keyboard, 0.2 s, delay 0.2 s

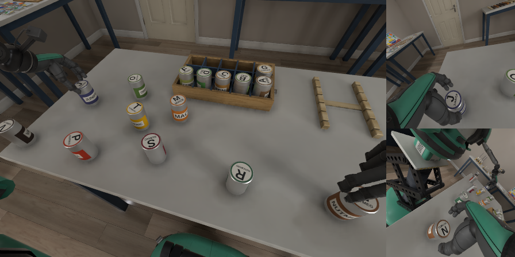R 299 312 89, 0 100 2, -100 0 2, 74, tips 15 2 124, 24 91 126, 7 91 126, -10 40 66, -21 39 59. L -397 335 464, 29 95 8, 23 1 -97, 62, tips 15 -8 124, 24 -86 126, 6 -85 126, -10 -41 66, -22 -39 60. Base. Head 17 43. Camera 1244, -4 79 61, 100 5 0

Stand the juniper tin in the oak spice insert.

L> f4 x14 thumb 0 -2 0 index 0 3 0 middle 0 4 0
